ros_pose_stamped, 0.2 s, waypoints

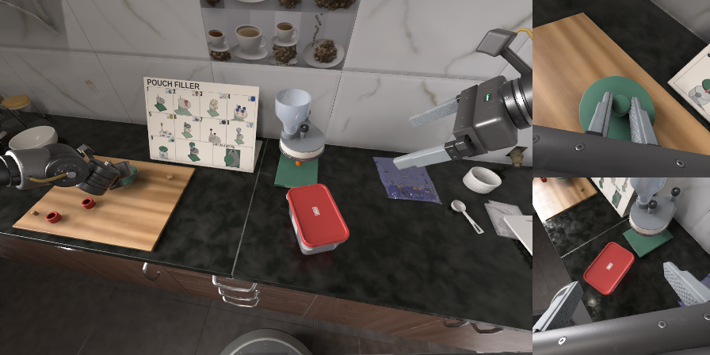R 428 -260 368, 41 49 -77, 83 -55 9, 110. L 644 496 61, 68 35 -64, 47 -88 1, 23. Base. Camera 129 -1 612, 66 -1 -75, -1 -100 0
right_pose: {position: {x: 0.4282, y: -0.2602, z: 0.3681}, orientation: {x: -0.820, y: -0.460, z: -0.318, w: 0.122}}
right_gripper: {position: 0.1100}
left_pose: {position: {x: 0.6439, y: 0.4961, z: 0.0614}, orientation: {x: -0.879, y: -0.220, z: -0.411, w: 0.098}}
left_gripper: {position: 0.0234}
base: {forward: 0.0000, left: 0.0000, turn_left: 0.000}

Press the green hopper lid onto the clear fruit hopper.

right_pose: {position: {x: 0.4279, y: -0.2608, z: 0.3680}, orientation: {x: -0.820, y: -0.460, z: -0.318, w: 0.122}}
left_pose: {position: {x: 0.6463, y: 0.4635, z: 0.1003}, orientation: {x: -0.885, y: -0.197, z: -0.413, w: 0.087}}
left_gripper: {position: 0.0000}
